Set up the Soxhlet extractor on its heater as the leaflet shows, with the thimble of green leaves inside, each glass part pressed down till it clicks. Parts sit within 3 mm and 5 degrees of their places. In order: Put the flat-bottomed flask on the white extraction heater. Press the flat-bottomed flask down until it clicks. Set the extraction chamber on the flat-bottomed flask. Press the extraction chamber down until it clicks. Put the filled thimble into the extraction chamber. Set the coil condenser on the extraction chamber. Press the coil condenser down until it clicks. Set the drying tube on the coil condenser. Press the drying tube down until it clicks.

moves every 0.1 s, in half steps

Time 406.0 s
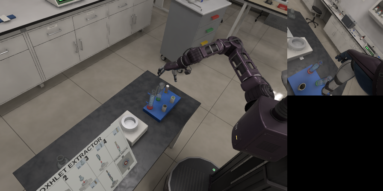C549 R554673436500600500406500533081t513490603i518589604m503590605r489590602l476588586e636630461

R501498497
R501494497
R501482497e503484501
R501468497e503468501
R501452497e502454499
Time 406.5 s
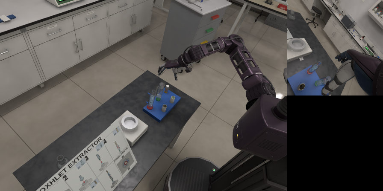C549 R554669436500600500406500533081t513490603i518589604m503590605r489590602l476588586e636627461

R501448497e502456499
R499450498e500460500
R499456498e501460502
R501454497e501454502
R501450497e503450501
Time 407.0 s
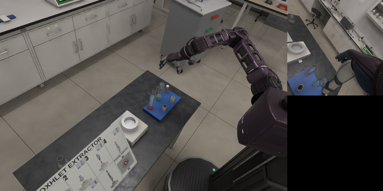C549 R554657435500600500406500533081t513490603i518589604m503590605r489590602l476588586e636616461

R501448497e503450501
R501450497e503452501
R501454497e503454501
R501464497e503460501
R501478497e501470502
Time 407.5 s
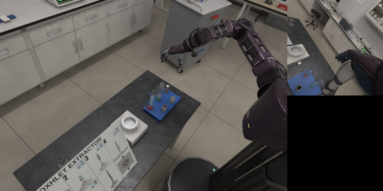C549 R554646435500600500406500533081t513490603i518589604m503590605r489590602l476588586e636605460

hold
hold
hold
hold
hold
B501501500
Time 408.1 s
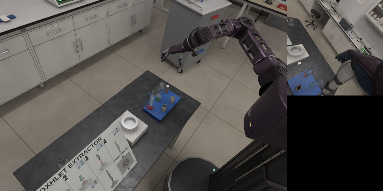C549 R554646436500600500406500533081t513490603i518589604m503590605r489590602l476588586e636603461

B505504501
B511509503
B519516506
B526522508
B533528509
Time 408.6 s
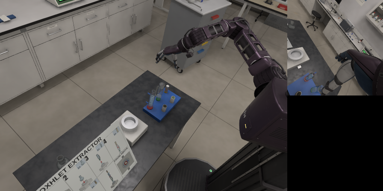C549 R545646431500600500405500532081t513490603i518589604m503590605r489590602l476588586e625603457

B538532511
B543537513
R497500499 B547540514
B550543514
B553545515
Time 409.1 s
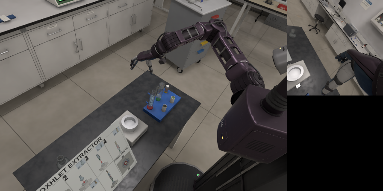C549 R512646414500600500404500528081t513490603i518589604m503590605r489590602l476588586e592603445

B555547516
B554546516
B553545516
B553545515
B550543514
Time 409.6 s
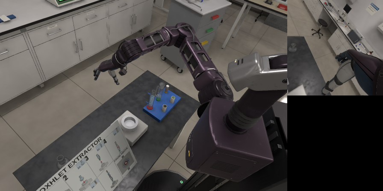C549 R473646392500600500402500522081t513490603i518589604m503590605r489590602l476588586e551603427

B546539514
B542535513
B536531511
B530526508
B524520506
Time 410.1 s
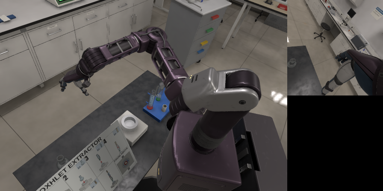C549 R445646374500600500402500518081t513490603i518589604m503590605r489590602l476588586e522603413

B517514505
B509508503
hold
hold
hold
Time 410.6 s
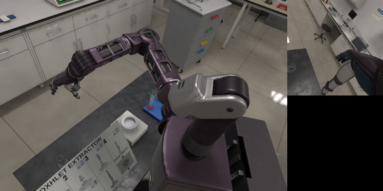C549 R440646370500600500401500517081t513490603i518589604m503590605r489590602l476588586e516603409

hold
hold
hold
Rr500495501l500499500
Ri501500500m501500500r500472498l501485506
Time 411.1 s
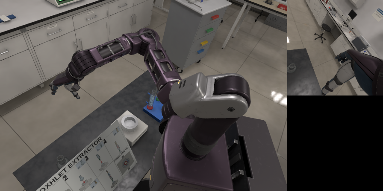C549 R439646370500600500401500517081t513490603i518589604m503590605r489589602l476587586e516603409

Ri502500500m502500500r501448478l504459500
Rr502454460l506448478
Rr501476459l504464462
Rr501494478
Rl500500485
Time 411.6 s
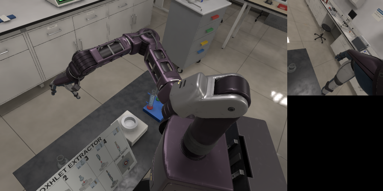C549 R439646370500600500401500517081t513489603i520589604m505590605r491534560l482532557e516603409

Rr500500498l501500496
R500506494500498500500t500510501i500487501m500489500r500501496l501500496
R497520486500494500500t500512501i500485501m500488500
R494542475500486500500t500513501m500488500r500500498
R487564462500476500500t500505500m500495500
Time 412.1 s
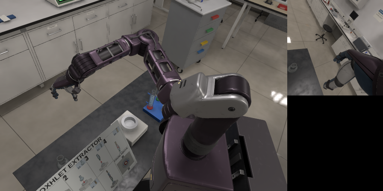C549 R439650368500600500401500513063t513501605i520575605m505578605r492534556l482533550e515604409

R485578454500466500500t500503500
R483584451500462500500t500513500i500493500m500494499r500500499l500500499
R487580454501462502500t500505500i500497500m500497500r500500499l500500499
R487576456501462502500t500499500i500501500m500499500r500500501l500500501e470526487
R489572460500460500500i500504500r500500501l500500501
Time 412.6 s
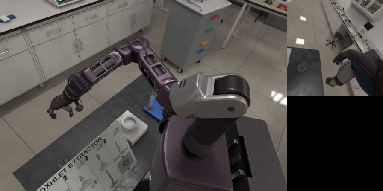C549 R435669358500600500401500484051t513509605i520571605m505573605r492534555l482533550e507612406

R487570460500460500500t500496500m500501500
R489570460500460500500
R489570460498462501500
R489568460498462501500
R489570460500462500500e461526471
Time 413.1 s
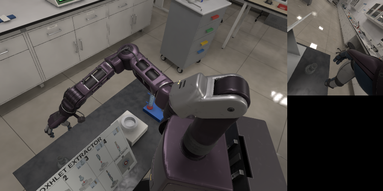C549 R432686349501600500412501452056t513505605i520574605m505574605r492534556l482533550e499618402

R487574460501460502500e459526467
R486576458501460502500e455532460
R486582458501462502500
R487586456500464500500
R489582461500468500500
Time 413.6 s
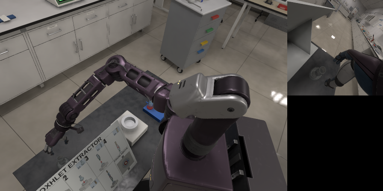C549 R428705339501600500431501427056t513505605i520574605m505574605r492534556l482533550e489628392

R493568473501478502500
R497546484501486502500
R500522494
R501506497
hold
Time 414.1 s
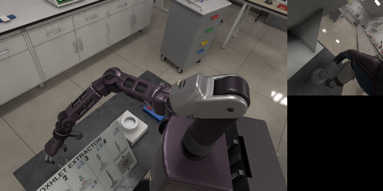C549 R427715336500600500440500420056t513505605i520574605m505574605r492534556l482533550e487637387

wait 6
R503496497
hold
hold
R501500497
hold
hold
